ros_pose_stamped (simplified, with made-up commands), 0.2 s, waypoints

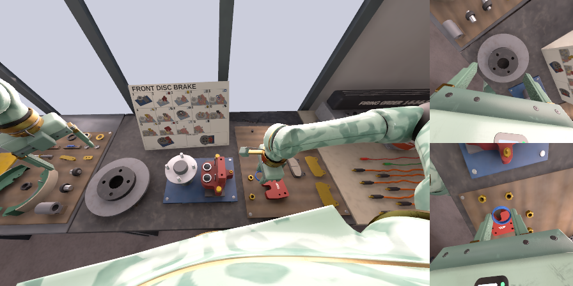R 293 -226 99, -1 0 -100, 99 -17 -1, 39. L 431 367 224, -1 0 -100, 57 -82 0, 100. Base. Head -12 54. Camera 119 -15 594, 57 -12 -81, -21 -98 0
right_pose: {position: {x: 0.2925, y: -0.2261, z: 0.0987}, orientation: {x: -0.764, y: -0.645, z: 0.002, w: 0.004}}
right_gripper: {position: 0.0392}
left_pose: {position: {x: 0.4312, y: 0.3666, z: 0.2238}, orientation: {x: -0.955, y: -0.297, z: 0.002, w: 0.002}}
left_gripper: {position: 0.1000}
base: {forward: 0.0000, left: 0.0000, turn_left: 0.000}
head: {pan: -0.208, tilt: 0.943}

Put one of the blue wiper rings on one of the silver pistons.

right_pose: {position: {x: 0.3176, y: -0.1750, z: 0.1195}, orientation: {x: -0.692, y: -0.722, z: 0.000, w: 0.005}}
right_gripper: {position: 0.0005}
left_pose: {position: {x: 0.4313, y: 0.3669, z: 0.2236}, orientation: {x: -0.955, y: -0.297, z: 0.003, w: 0.001}}
base: {forward: -0.0001, left: -0.0001, turn_left: 0.000}
